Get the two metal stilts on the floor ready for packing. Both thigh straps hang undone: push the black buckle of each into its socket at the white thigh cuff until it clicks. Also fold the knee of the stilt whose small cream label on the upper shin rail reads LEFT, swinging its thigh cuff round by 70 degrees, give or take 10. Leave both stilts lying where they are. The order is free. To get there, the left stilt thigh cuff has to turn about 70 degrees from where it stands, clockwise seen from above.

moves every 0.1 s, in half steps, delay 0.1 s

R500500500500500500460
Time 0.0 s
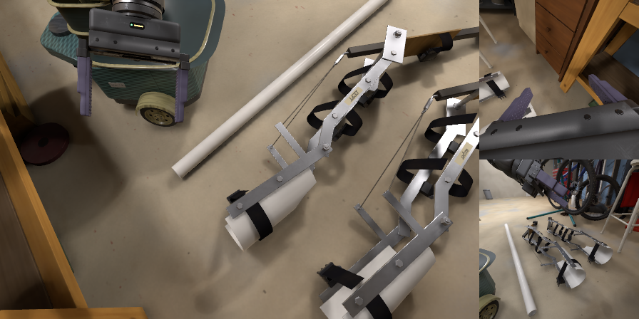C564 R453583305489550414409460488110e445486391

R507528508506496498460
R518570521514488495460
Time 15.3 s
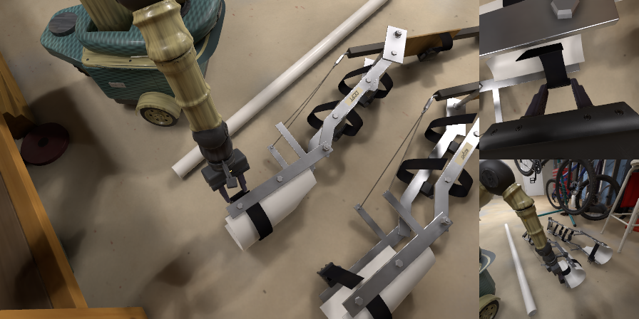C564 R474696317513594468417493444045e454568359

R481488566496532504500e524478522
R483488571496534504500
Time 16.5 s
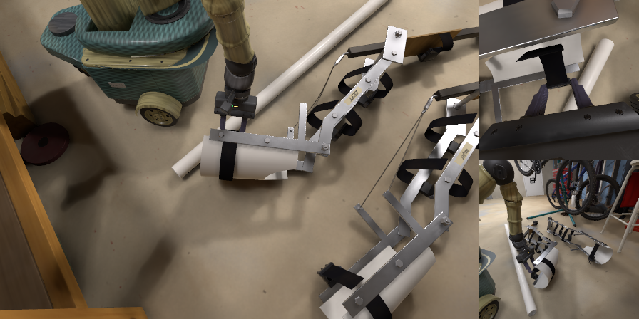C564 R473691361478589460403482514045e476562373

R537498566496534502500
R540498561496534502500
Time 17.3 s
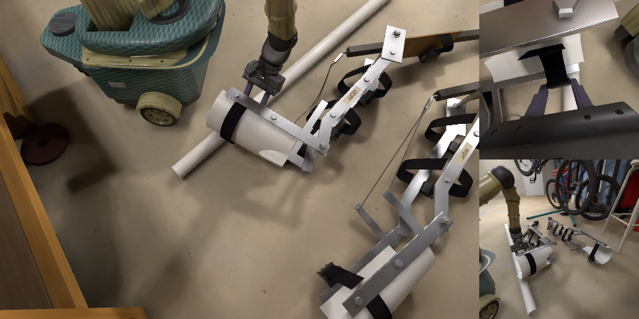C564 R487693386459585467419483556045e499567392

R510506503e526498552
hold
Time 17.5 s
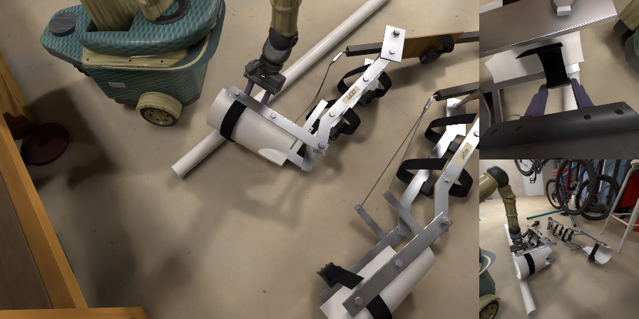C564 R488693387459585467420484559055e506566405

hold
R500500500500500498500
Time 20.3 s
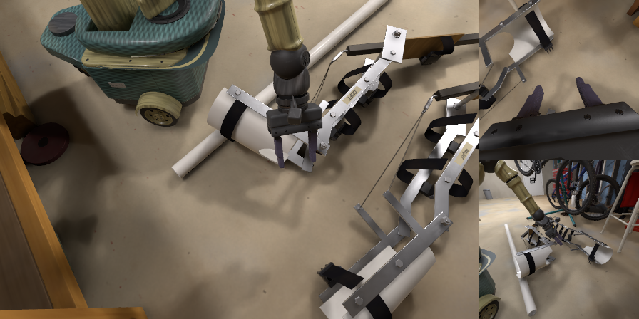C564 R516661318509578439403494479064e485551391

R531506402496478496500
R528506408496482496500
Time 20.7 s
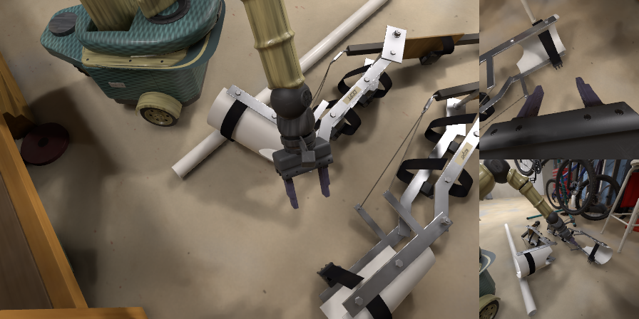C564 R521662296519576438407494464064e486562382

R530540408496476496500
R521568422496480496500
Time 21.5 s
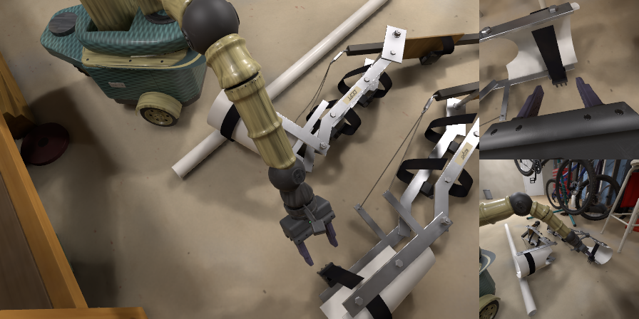C564 R528689274535574442419493442064e475594357

R498526496
hold
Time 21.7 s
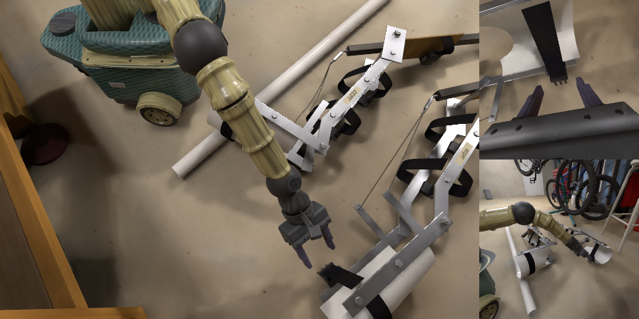C564 R528695273537573443420494440064e469601353

R500504500500500500500
hold
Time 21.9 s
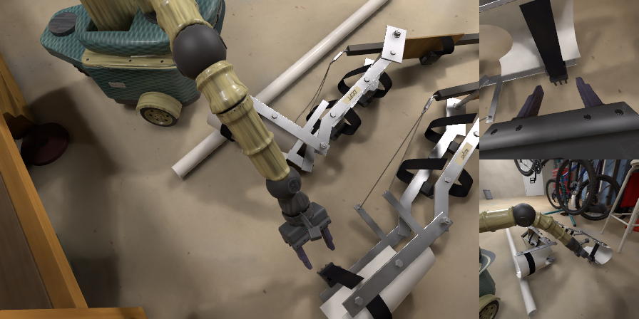C564 R528696273537573443420494440064e469602353

R500500502
hold
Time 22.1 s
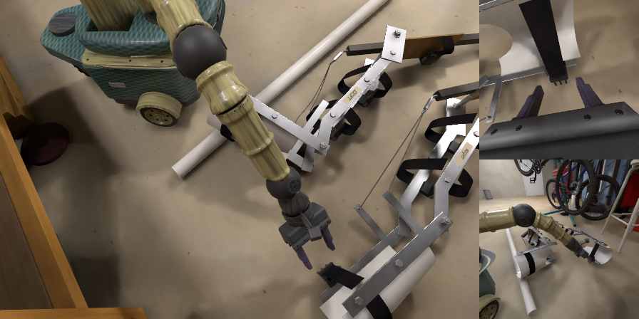C564 R528696273537573443420494440064e469602353

hold
R503522490502500502497
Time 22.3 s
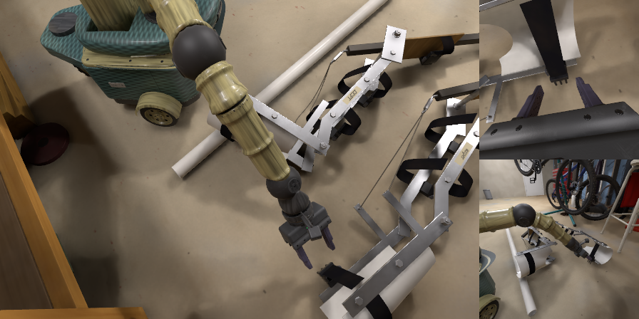C564 R528696273537573443420494440064e469602353

R509542481502498502497
R519542481e568566531
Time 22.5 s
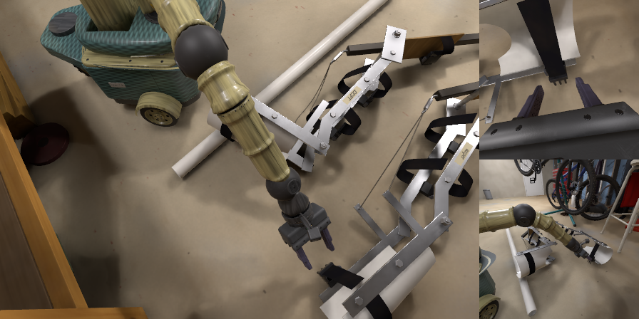C564 R528698272536574443420494440061e472604354

R513534479e544564523
R513526487e525552516
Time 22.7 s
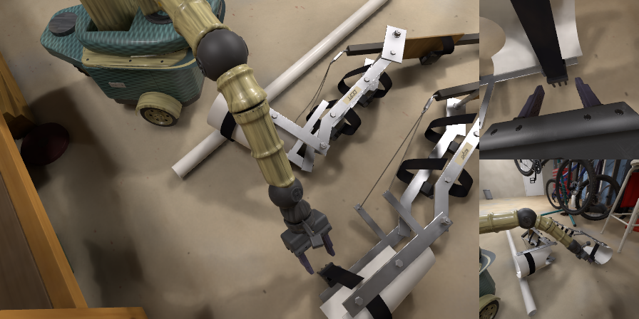C564 R529703270537574444421494439061e480611357

R506516494500500500500e515534507
R504504496e506516504
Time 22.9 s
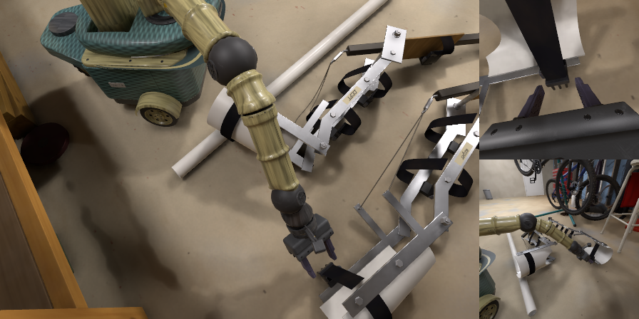C564 R531706269537574444421494439061e483617359

R502502498e500508498
Re500502500
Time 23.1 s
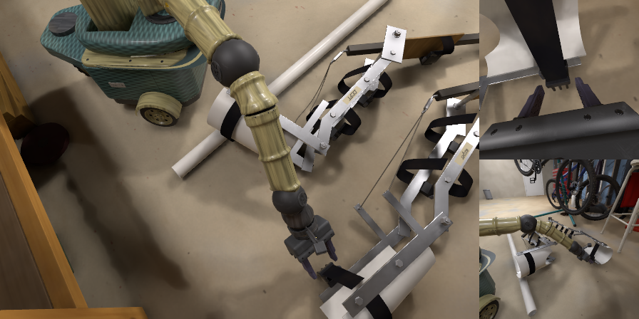C564 R531707268537574444421494439061e484619360

hold
R500500500500500500469
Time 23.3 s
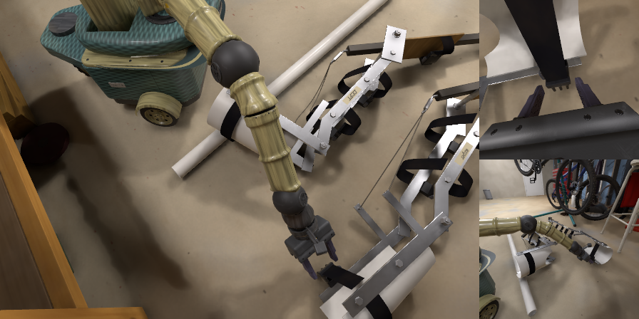C564 R531707268537574444421494439061e484619360

hold
hold
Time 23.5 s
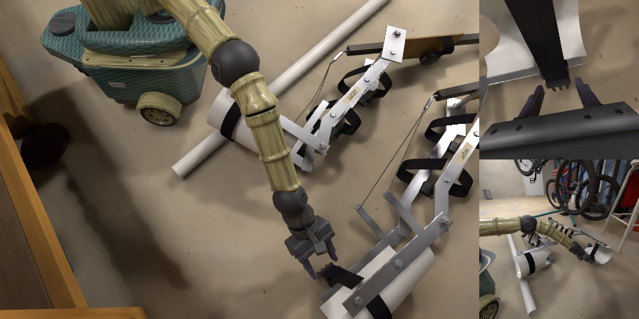C564 R531707268537574444421494439051e484619360

hold
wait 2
R490494507
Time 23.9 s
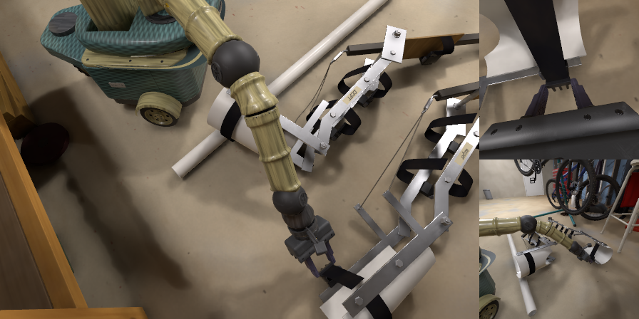C564 R531707268537574444421494439045e484619360

R487484515
R493458513
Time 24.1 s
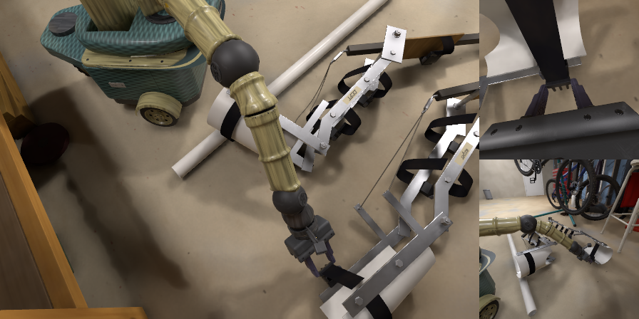C564 R531707269537574444421494439045e483617359

R504432506
R515420489e538456527
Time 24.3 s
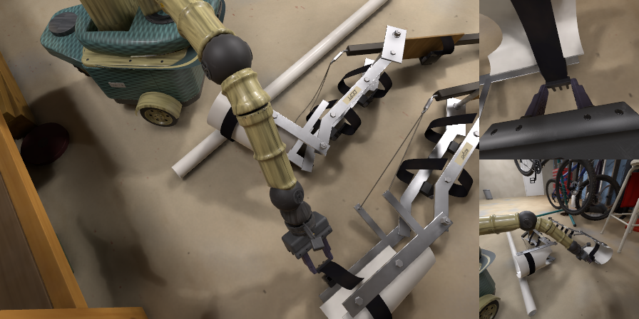C564 R530703270537574444421494439045e480611358

R526426474e548492533
R530452468
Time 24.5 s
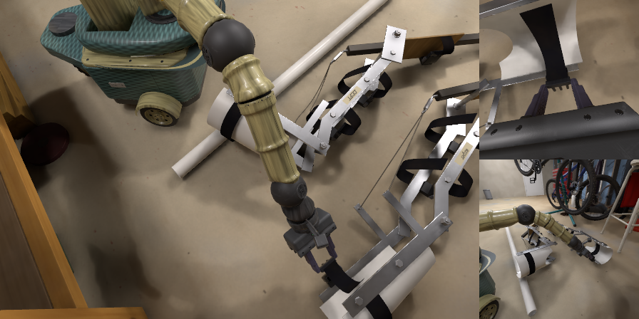C564 R531694269537574444421494439045e483605360

R524480472
R515500483
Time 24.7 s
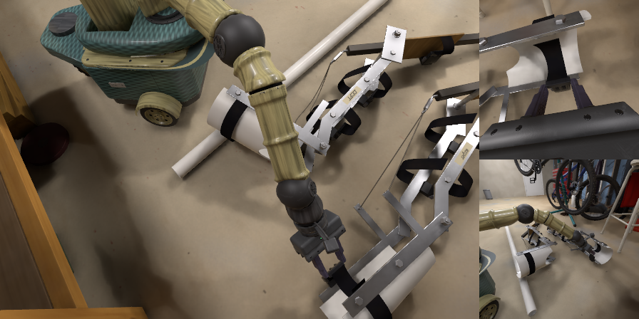C564 R534688266537574444421494439045e488608363

R507500491
R502502498500500500500
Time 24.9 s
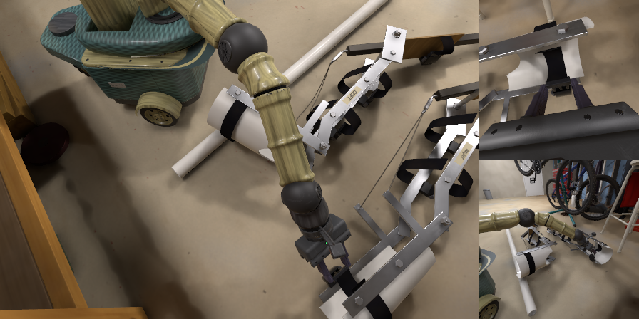C564 R536688264537574444421494439045e488612363

hold
hold
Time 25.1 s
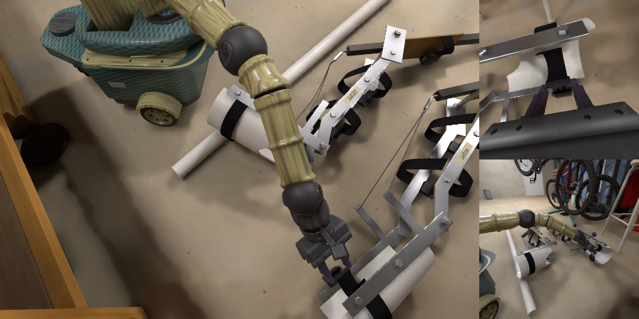C564 R536688263537574444421494439045e488613363

hold
R498510500
R496520502
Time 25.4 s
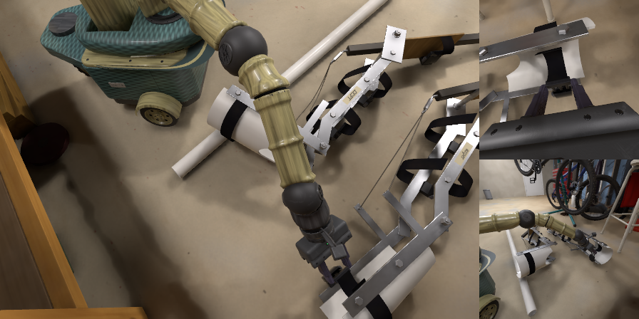C564 R536688263537574444421494439045e488613363

R494532504
R494534504
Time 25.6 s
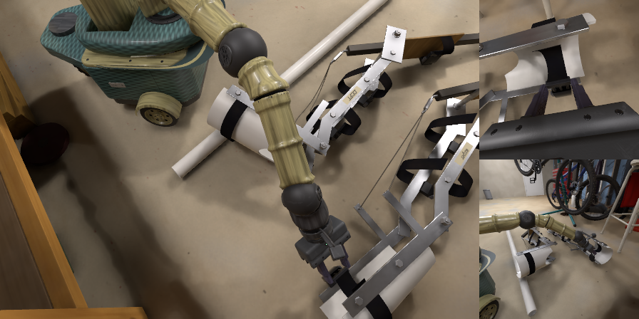C564 R536691264537574444421494439045e488615363

R494526502
R498510500
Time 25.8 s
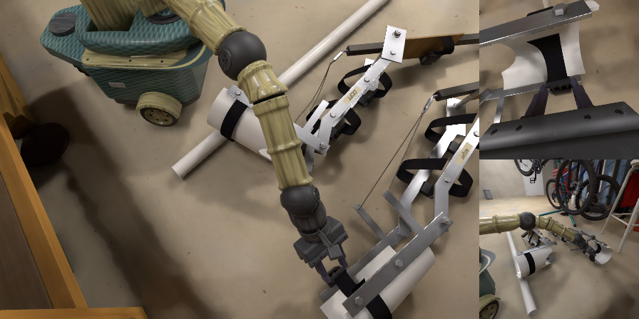C564 R535695264537574444421494439045e487617362

hold
hold
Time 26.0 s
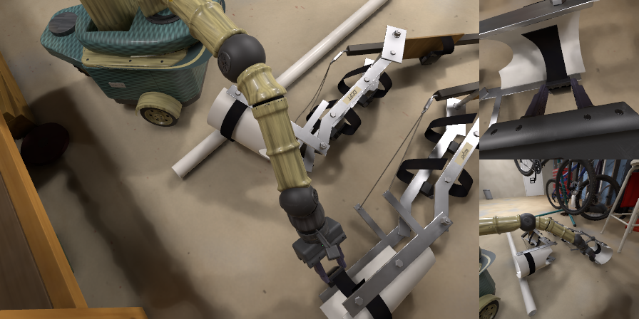C564 R535696264537574444421494439045e487618362

hold
R500500500500500500510
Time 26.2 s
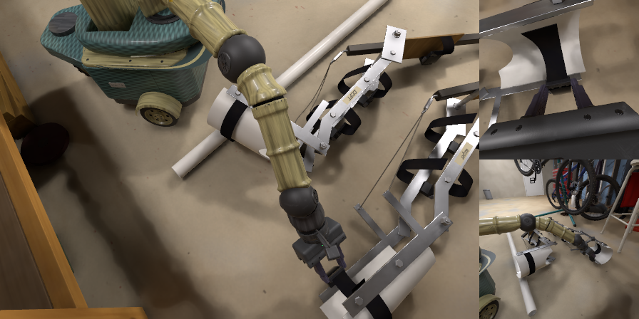C564 R535696264537574444421494439045e487618362

hold
hold
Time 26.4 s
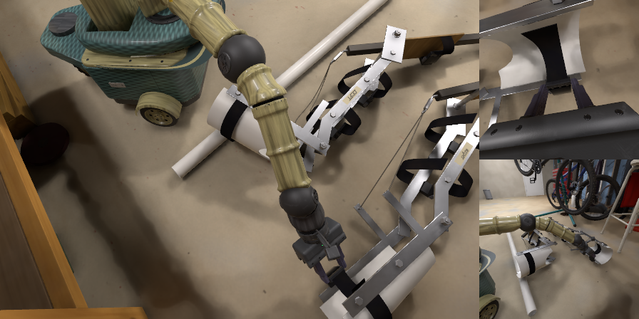C564 R535696264537574444421494439054e487618362

hold
R502488500
R508470495
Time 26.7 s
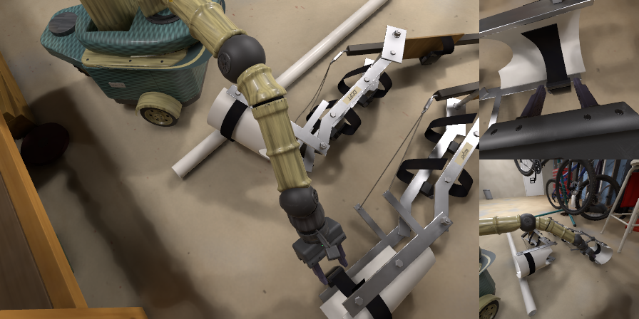C564 R535696264537574444421494439055e487618362

R509466491
R509484489
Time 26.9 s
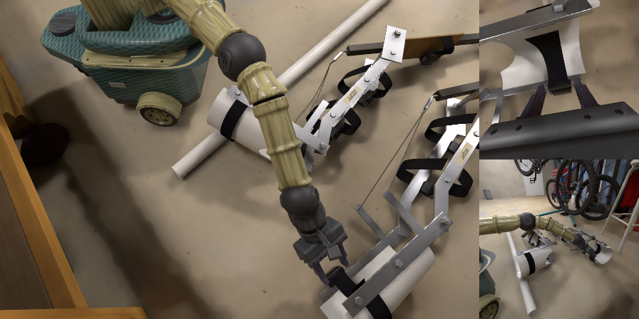C564 R536693264537574444421494439055e487617362

R508500493
hold
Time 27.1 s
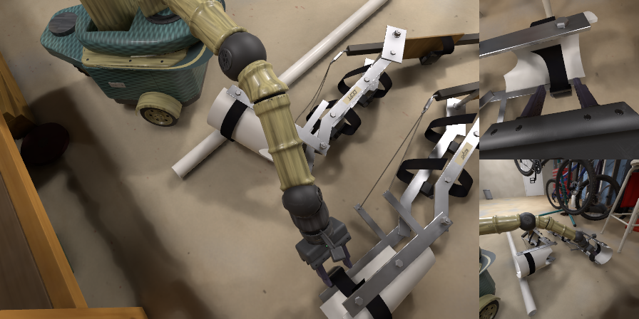C564 R537691263537574444421494439055e487618362

R500500498
R500500498500500500471
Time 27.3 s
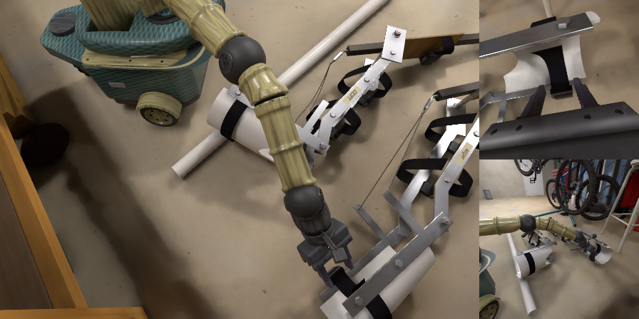C564 R537692262537574444421494439055e487619362

R500500500
hold
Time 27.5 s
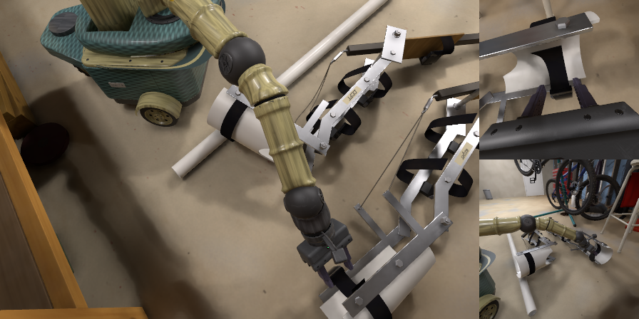C564 R537692262537574444421494439042e487620362

hold
R500500500
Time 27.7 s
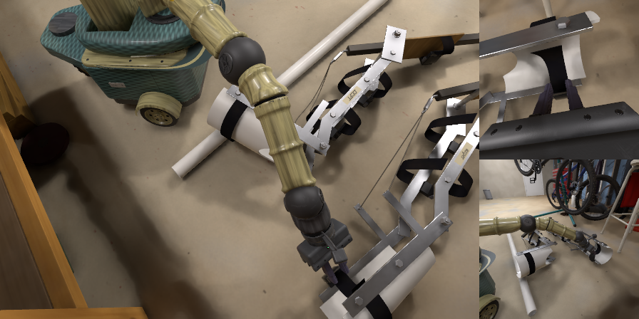C564 R537692262537574444421494439026e487620362

R498506500
R496514502
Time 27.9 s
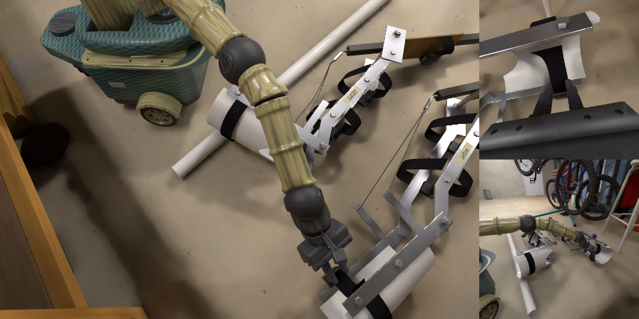C564 R537692262537574444421494439026e487620362

R490522507
R483534513
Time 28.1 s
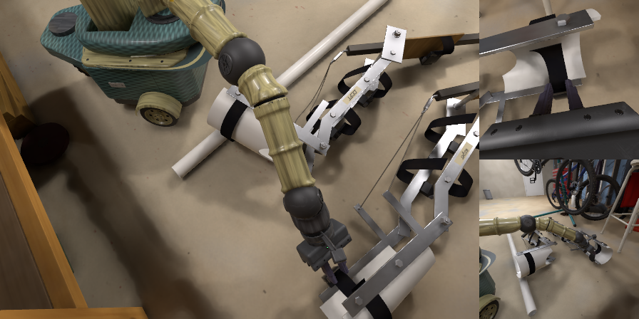C564 R537693262537574444421494439026e487620362

R479544516
R479552516
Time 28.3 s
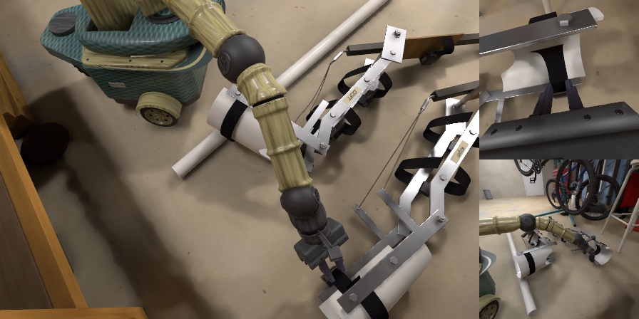C564 R535695264537573443421494439026e487618362

R483552513
R489550513
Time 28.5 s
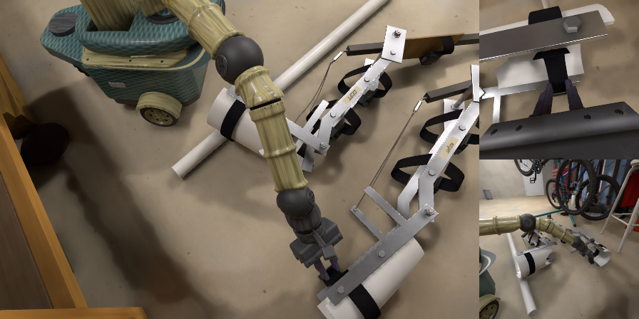C564 R534699265537573443421494439026e486618361

R491550513
hold
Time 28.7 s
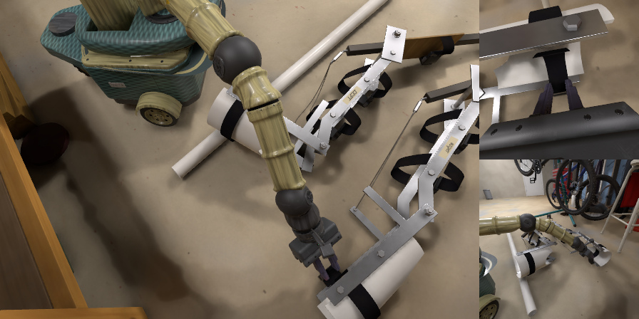C564 R534699265538572442421494439025e485618361

R489550513
hold
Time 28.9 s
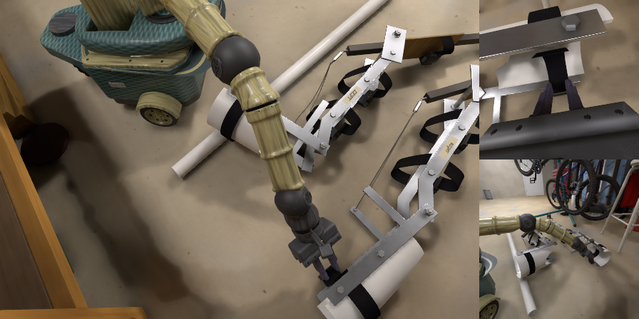C564 R534699265539572443421495439025e484618360

hold
hold
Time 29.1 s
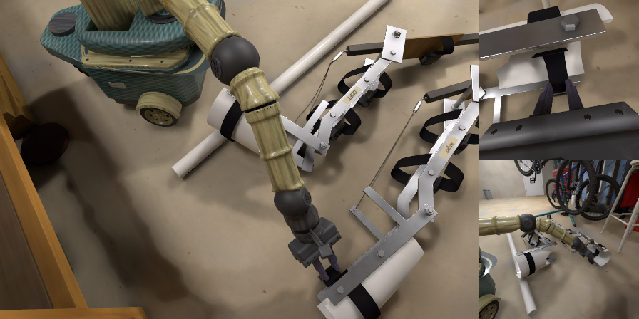C564 R534699265540572443421495439025e484618360

hold
R493532509
R496514506
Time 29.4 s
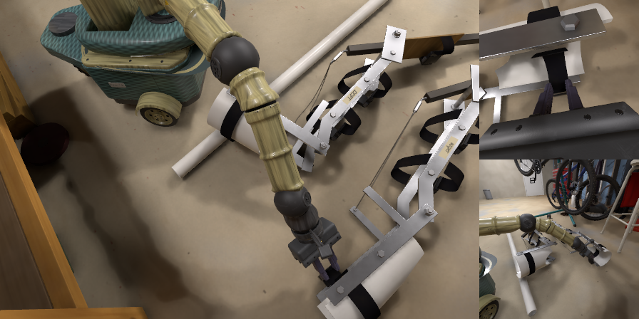C564 R534699265540572443421495439025e484618360

R502498502
R510484495
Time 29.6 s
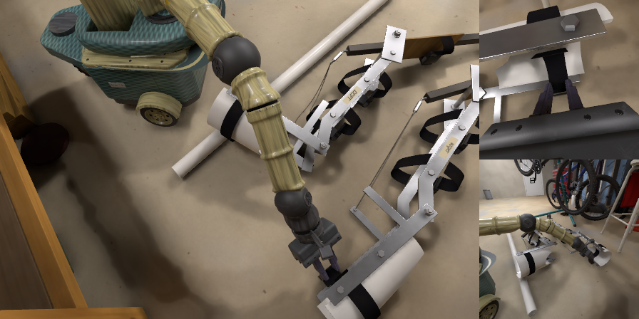C564 R534699265539573444421495439025e485618361

R513476491
R515476489
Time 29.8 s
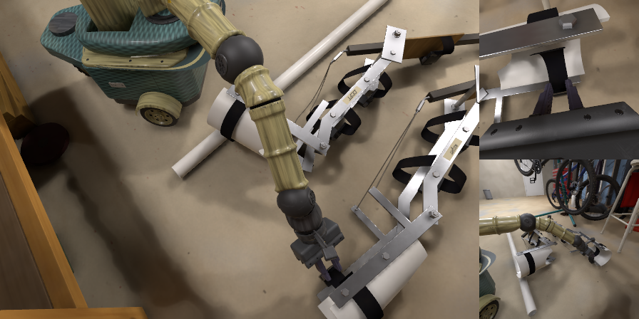C564 R535696264538574444421494439026e486618362

R510486493
R504496500500500502532
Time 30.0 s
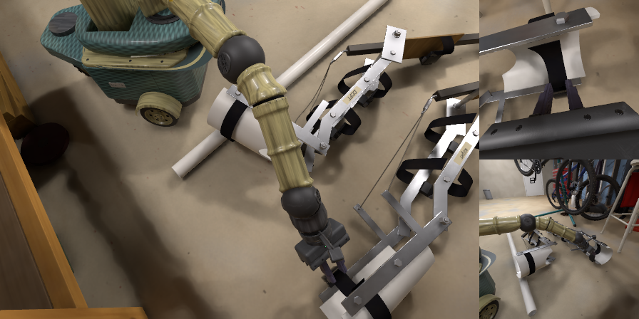C564 R537693262537574444421494439026e487620362

R502494500
hold
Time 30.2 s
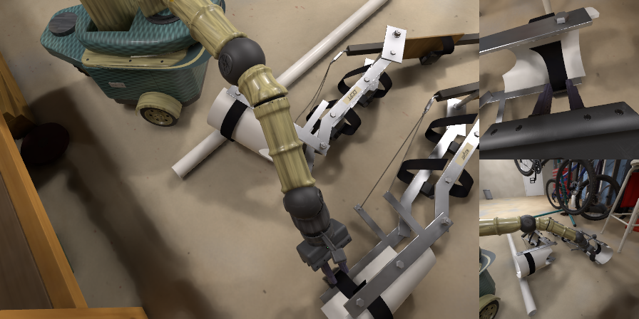C564 R537692262537574444421494439038e487620362

hold
hold
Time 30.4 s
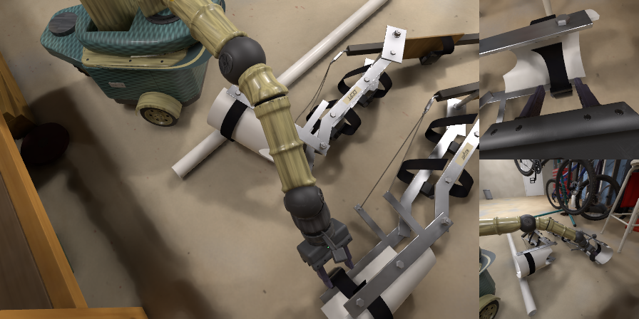C564 R537692262537574444421493439058e487619362

hold
R494512504
R488524507
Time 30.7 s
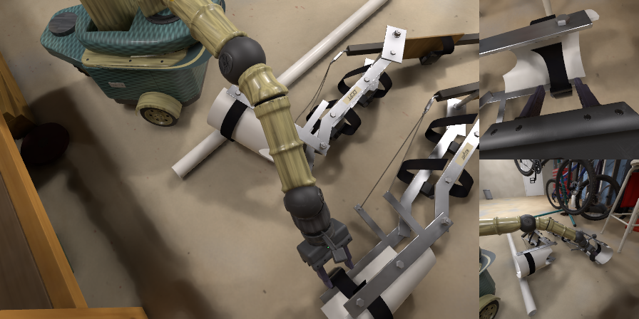C564 R537692262537574444421493439058e487619362

R490522505500498498500
R496512502
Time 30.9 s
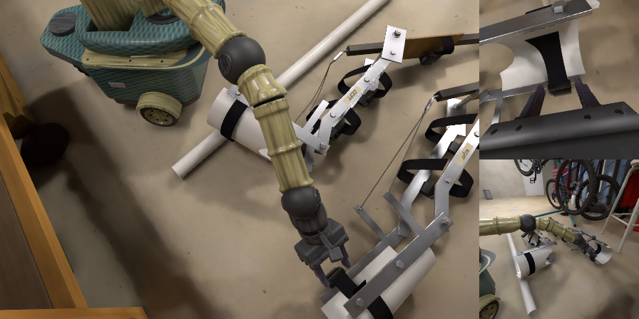C564 R536695263537574444421493439058e487619362

R498504500500500500500
hold
